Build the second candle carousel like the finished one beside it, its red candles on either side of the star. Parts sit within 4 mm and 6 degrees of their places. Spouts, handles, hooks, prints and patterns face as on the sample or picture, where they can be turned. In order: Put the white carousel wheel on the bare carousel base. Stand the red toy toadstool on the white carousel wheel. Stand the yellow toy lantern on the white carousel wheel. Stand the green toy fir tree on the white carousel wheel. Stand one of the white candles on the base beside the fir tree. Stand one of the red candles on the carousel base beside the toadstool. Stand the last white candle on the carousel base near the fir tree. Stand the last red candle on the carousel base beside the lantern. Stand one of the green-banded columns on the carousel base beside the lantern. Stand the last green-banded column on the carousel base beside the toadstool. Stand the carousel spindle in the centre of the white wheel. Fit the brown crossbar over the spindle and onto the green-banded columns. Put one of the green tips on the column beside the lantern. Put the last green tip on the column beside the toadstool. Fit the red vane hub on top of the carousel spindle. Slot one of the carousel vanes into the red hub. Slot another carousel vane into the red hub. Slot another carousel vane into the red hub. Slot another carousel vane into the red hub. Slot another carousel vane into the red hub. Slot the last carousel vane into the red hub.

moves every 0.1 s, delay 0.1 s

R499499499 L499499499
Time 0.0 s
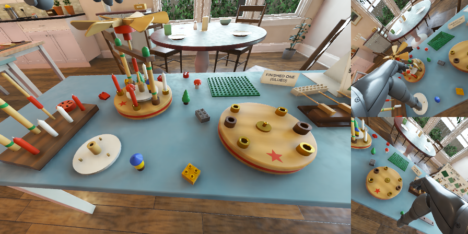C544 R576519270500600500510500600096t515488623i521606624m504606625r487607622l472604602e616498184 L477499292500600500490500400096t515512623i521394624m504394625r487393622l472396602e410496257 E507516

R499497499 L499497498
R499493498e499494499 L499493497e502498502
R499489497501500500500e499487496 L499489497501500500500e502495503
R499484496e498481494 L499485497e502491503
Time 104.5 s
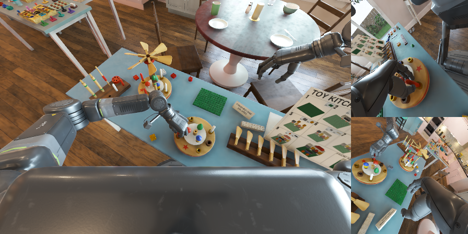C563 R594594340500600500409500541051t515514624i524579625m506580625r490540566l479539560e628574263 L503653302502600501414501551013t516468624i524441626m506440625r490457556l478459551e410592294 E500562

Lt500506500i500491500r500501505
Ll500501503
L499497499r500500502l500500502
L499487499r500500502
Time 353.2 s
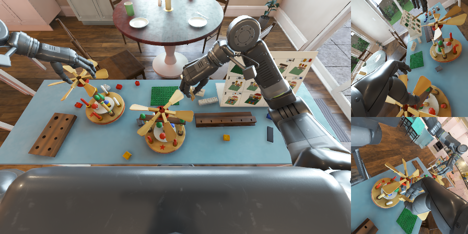C563 R512594321495600508405497468006t515535624i524557625m506556625r490543556l478542551e591590296 L405594339500600500410500457074t515498625i524408626m506408626r490460566l479461560e367559257 E500562

R448504492501497501500
R454509492501497501500
R463512494
R478515496501499502500
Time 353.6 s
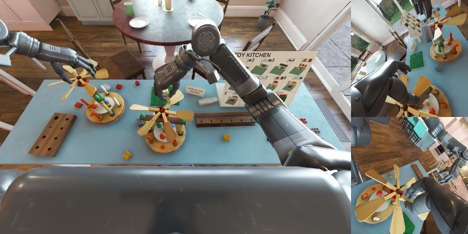C563 R490596317493599509407497463007t515535624i524557625m506556625r490543556l478542551e574591303 L405594339500600500410500457074t515498625i524408626m506408626r490460566l479461560e367559257 E500562

R490515497501499501500
R499510498
R501505499
R501502499500500501500
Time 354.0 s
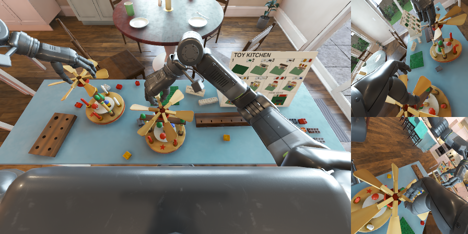C563 R483602316492599509408497462007t515535624i524557625m506556625r490543556l478542551e570593302 L405594339500600500410500457074t515498625i524408626m506408626r490460566l479461560e367559257 E500562

hold
R501499499
hold
hold
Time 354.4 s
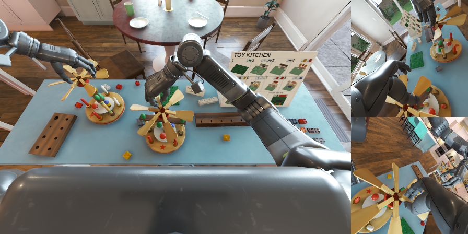C563 R483603317492599509408496462007t515535624i524557625m506556625r490543556l478542551e571594301 L405594339500600500410500457074t515498625i524408626m506408626r490460566l479461560e367559257 E500562

hold
hold
R502499499
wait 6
R501500499499500498500
R500500499498500497500
R500501500
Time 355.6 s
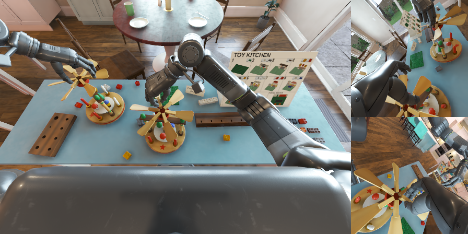C563 R483603317493599509408497462007t515535624i524557625m506556625r490543556l478542551e570594301 L405594339500600500410500457074t515498625i524408626m506408626r490460566l479461560e367559257 E500562

R500502500499499499500
R501503499
R501503498500500500500
R501503499
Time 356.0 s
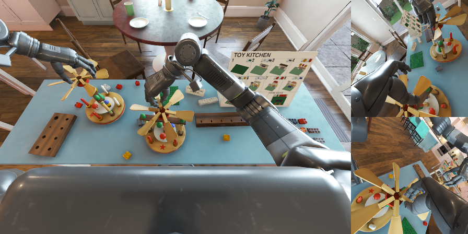C563 R483604317495600507408498461007t515535624i524557625m506556625r490543556l478542551e569593302 L405594339500600500410500457074t515498625i524408626m506408626r490460566l479461560e367559257 E500562

R501503499
hold
hold
hold
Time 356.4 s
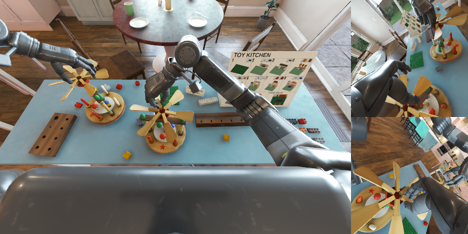C563 R483605317495600507408498462006t515535624i523557625m506556625r490543556l478542551e570594301 L405594339500600500410500457074t515498625i524408626m506408626r490460566l479461560e367559257 E500562

R502502499
R502504500500500500500
R502505500
R501505499
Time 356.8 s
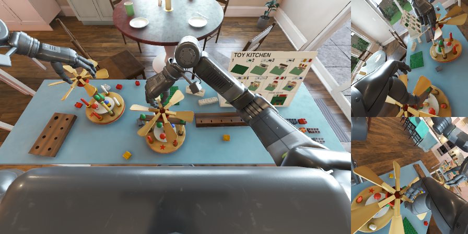C563 R483606317495600506408498462006t515535624i523557625m506556625r490543556l478542551e570594301 L405594339500600500410500457074t515498625i524408626m506408626r490460566l479461560e367559257 E500562

R501505499
hold
R502502499
hold
hold
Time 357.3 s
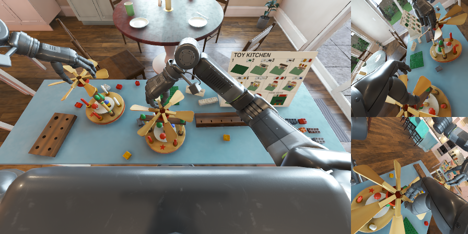C563 R483607317495600507408498462006t515535624i523557625m506556625r490543556l478542551e570595301 L405594339500600500410500457074t515498625i524408626m506408626r490460566l479461560e367559257 E500562

hold
R502500499t500510497i499495498m500493497
R502499499t499500500i500499500m500499500
R500498501t500499500i500501500m500501500
R499497502t500499500i500502500m500502500
R499495502500499500500t500499500i500502500m500502500
R500492500i500502500m500502500
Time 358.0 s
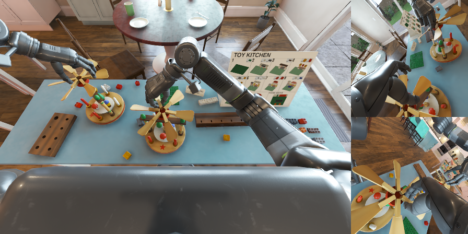C563 R483606317495600506408498462011t515532624i524558625m506558626r490543556l478542551e570594301 L405594339500600500410500457074t515498625i524408626m506408626r490460566l479461560e367559257 E500562

R501491499500500500500t500499500
R502492498m500503499r500498504l500499503
R502495499i500501501r500499503
R501497499r500498507l501498506
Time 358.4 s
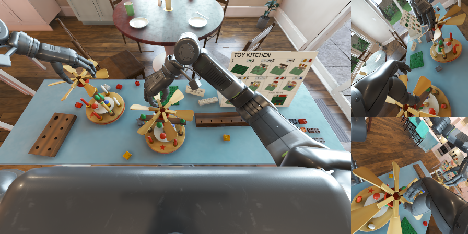C563 R483603318495600506408498461014t515532624i524560625m506560626r490543557l478541551e569593302 L405594339500600500410500457074t515498625i524408626m506408626r490460566l479461560e367559257 E500562

Ri500501500r500500504
Rr500500504l500500503
Ri500501500r500500502l500500502
Rr500500502
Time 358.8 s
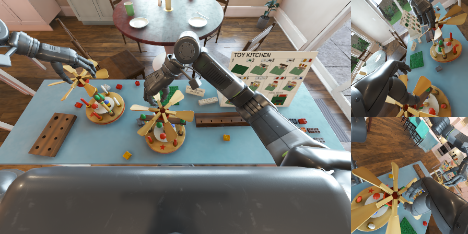C563 R483603318495600506408498461015t515531624i524561625m506562625r490541563l478540557e569593303 L405594339500600500410500457074t515498625i524408626m506408626r490460566l479461560e367559257 E500562

hold
Rr500499501l501500501
R502499498t500503500i500497500m500498500r500499501
R504500494497501497500t500505500i500494500m500496500r500499501e503495503
R507500489494503495500t500505500m500496500e507489506
R506500491495502496500t500504500i500496500m500496500e506491505
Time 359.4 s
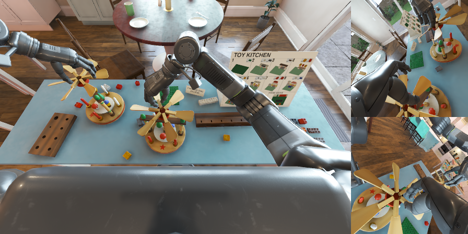C563 R484603316498600503407499462009t515535624i524558626m506559625r490540566l479539559e569592303 L405594339500600500410500457074t515498625i524408626m506408626r490460566l479461560e367558257 E500562

Rt500503499i500498499m500499500
R501500498t501509497i499494498m500496498r500500498l500500499
R501501499t500501500i500499500m500499500r500500501l500500501
R501502499499501499500t501506498i499497499m500497499r500500499l500500499
